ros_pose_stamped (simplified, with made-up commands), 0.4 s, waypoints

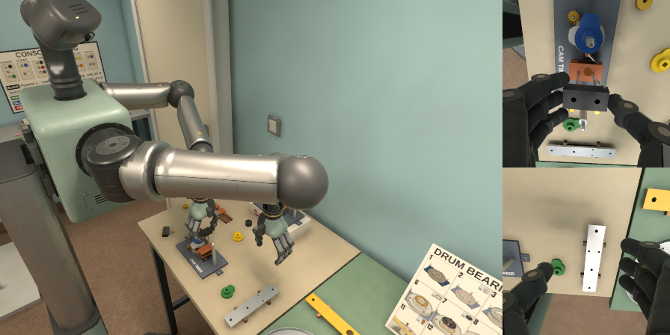R 438 -290 189, 0 0 -100, 17 -99 0, 73, tips 0 -46 145, 23 45 147, 0 44 147, -23 45 146. L 337 -51 150, 0 1 -100, 100 1 0, 45, tips 0 32 145, 23 -27 146, 0 -31 147, -23 -27 147. Base. Camera -56 -811 939, 53 66 -53, 78 -62 0
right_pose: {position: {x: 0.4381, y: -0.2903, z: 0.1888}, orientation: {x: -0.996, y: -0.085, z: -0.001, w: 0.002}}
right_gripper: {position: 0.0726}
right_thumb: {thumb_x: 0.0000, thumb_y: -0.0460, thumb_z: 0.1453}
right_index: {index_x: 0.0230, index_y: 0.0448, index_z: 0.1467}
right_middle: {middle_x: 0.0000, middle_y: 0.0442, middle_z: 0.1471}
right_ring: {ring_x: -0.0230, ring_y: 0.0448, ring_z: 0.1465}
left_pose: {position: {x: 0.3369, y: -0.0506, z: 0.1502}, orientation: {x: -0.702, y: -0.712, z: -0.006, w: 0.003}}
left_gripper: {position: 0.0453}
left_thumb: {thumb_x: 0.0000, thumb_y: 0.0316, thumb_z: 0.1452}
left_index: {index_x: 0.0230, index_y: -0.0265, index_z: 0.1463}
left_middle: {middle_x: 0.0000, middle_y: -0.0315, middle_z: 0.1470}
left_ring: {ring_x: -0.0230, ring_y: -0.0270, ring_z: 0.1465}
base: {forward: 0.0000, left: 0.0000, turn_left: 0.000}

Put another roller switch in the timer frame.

right_pose: {position: {x: 0.4381, y: -0.2906, z: 0.1887}, orientation: {x: -0.996, y: -0.085, z: -0.001, w: 0.002}}
right_gripper: {position: 0.0733}
right_thumb: {thumb_x: 0.0000, thumb_y: -0.0465, thumb_z: 0.1453}
right_index: {index_x: 0.0230, index_y: 0.0446, index_z: 0.1466}
right_middle: {middle_x: 0.0000, middle_y: 0.0446, middle_z: 0.1471}
right_ring: {ring_x: -0.0230, ring_y: 0.0451, ring_z: 0.1465}
left_pose: {position: {x: 0.3362, y: -0.0502, z: 0.1403}, orientation: {x: -0.703, y: -0.712, z: -0.010, w: 0.010}}
left_gripper: {position: 0.0304}
left_thumb: {thumb_x: 0.0000, thumb_y: 0.0277, thumb_z: 0.1442}
left_index: {index_x: 0.0230, index_y: -0.0259, index_z: 0.1463}
left_middle: {middle_x: 0.0000, middle_y: -0.0255, middle_z: 0.1460}
left_ring: {ring_x: -0.0230, ring_y: -0.0272, ring_z: 0.1465}
base: {forward: 0.0002, left: 0.0000, turn_left: 0.000}
